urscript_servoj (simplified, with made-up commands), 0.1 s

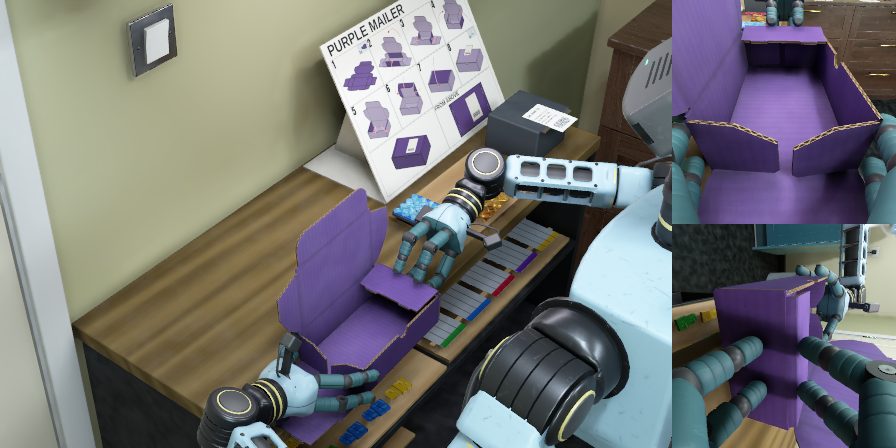R joints 38 43 -49 90 120 -65 -79, 462 -53 859, -10 92 -37, -3 37 93, 24, tips 18 -22 130, 19 18 129, -19 18 129, -19 -21 130. L joints 6 35 -9 94 107 -77 8, 444 146 828, 8 -95 -29, -100 -9 1, 112, tips 18 69 130, 19 -69 129, -19 -69 130, -19 69 130. Torso joints 631. Base. Camera -275 907 1879, 54 -58 -61, -73 -69 1
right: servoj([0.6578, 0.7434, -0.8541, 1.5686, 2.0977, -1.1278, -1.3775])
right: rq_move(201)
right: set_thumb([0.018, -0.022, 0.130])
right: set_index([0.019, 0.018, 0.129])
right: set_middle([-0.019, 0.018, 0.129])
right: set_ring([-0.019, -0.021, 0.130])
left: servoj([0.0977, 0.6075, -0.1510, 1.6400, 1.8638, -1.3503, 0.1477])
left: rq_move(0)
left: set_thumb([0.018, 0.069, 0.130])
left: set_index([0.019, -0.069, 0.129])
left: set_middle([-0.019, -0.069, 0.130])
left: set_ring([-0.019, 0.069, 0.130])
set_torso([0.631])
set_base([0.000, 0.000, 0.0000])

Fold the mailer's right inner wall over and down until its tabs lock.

right: servoj([0.5566, 0.6917, -0.7731, 1.4672, 2.2420, -1.1745, -1.5586])
right: rq_move(217)
right: set_thumb([0.018, -0.018, 0.129])
right: set_index([0.019, 0.014, 0.128])
right: set_middle([-0.019, 0.014, 0.128])
right: set_ring([-0.019, -0.014, 0.128])
left: servoj([0.0990, 0.6065, -0.1539, 1.6409, 1.8610, -1.3491, 0.1488])
left: rq_move(13)
left: set_thumb([0.019, 0.066, 0.131])
left: set_index([0.019, -0.063, 0.131])
left: set_middle([-0.019, -0.070, 0.129])
left: set_ring([-0.019, 0.068, 0.130])
